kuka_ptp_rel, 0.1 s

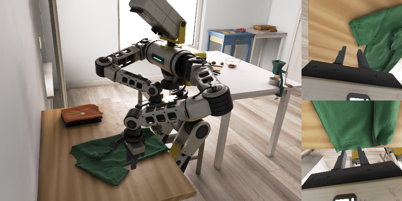R joints 80 -12 -108 114 -108 73 128, 164 113 76, -4 11 -99, 1 -99 -11, 34. L joints 92 69 -113 111 -91 64 41, 382 295 82, -1 -14 -99, 2 -99 14, 35. Torso joints 373. Base. Camera 713 1041 710, -44 -80 -41, -88 47 3

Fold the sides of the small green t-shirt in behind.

R: PTP_REL {A1 -0.68, A2 -2.14, A3 0.01, A4 -2.91, A5 0.49, A6 0.19, A7 -0.74}
R: GRIP(34.5)
L: PTP_REL {A1 0.26, A2 -1.72, A3 -0.66, A4 -1.19, A5 -0.60, A6 -0.56, A7 0.78}
L: GRIP(37.7)
